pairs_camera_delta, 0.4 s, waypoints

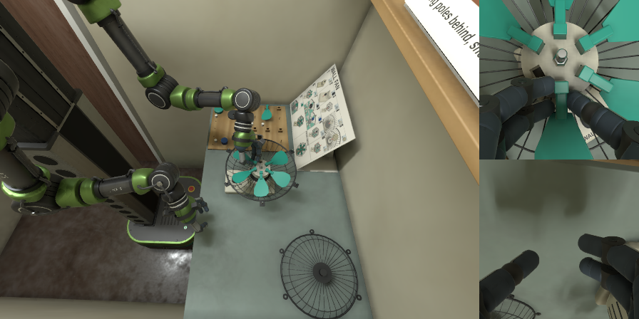R -129 207 771, 34 43 84, -18 -84 51, 34, tips 0 -26 146, 12 25 146, -12 25 147. L 51 4 824, 31 67 67, -61 69 -40, 7, tips 0 13 145, 12 -11 146, -12 -10 147. Base. Camera 877, 0 -51 -86

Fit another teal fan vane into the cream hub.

R: position x=+0 y=+0 z=+0 grip=+1 thumb thumb_x=+0 thumb_y=+0 thumb_z=+0 | L: position x=-1 y=+2 z=+2 rotation rx=+0.0 ry=-0.5 rz=-0.9 grip=-7 thumb thumb_x=+0 thumb_y=-9 thumb_z=-3 index index_x=+0 index_y=+7 index_z=-3 middle middle_x=+0 middle_y=+7 middle_z=-3 | base forward=+0 left=+0 turn_left=+0.0
